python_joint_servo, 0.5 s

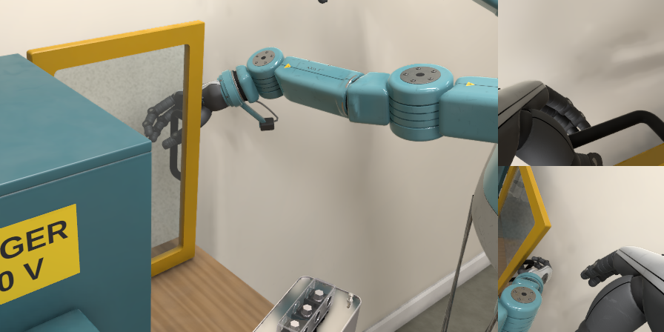R joints 113 14 -73 75 -109 98 -123, 536 -53 1394, 0 0 -100, 100 0 0, 96, tips 15 -12 123, 21 106 124, 4 106 125. L joints 82 -15 -84 22 17 -50 7, 725 47 1142, 50 67 -56, -80 60 0, 26, tips 15 -27 124, 21 -67 125, 4 -68 125. Torso joints 450. Camera 469 1042 1645, 9 -88 -47, -99 -14 8
right.servo_j([1.971, 0.247, -1.276, 1.315, -1.898, 1.707, -2.139])
right.gripper.move(0.096)
right.move_thumb(0.015, -0.012, 0.123)
right.move_index(0.021, 0.106, 0.124)
right.move_middle(0.004, 0.106, 0.125)
left.servo_j([1.423, -0.267, -1.465, 0.390, 0.299, -0.880, 0.126])
left.gripper.move(0.026)
left.move_thumb(0.015, -0.027, 0.124)
left.move_index(0.021, -0.067, 0.125)
left.move_middle(0.004, -0.068, 0.125)
torso.move(0.450)

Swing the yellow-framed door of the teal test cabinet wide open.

right.servo_j([1.971, 0.248, -1.276, 1.316, -1.897, 1.707, -2.138])
left.servo_j([1.406, -0.234, -1.478, 0.606, 0.254, -1.052, 0.205])
left.move_thumb(0.015, -0.026, 0.124)
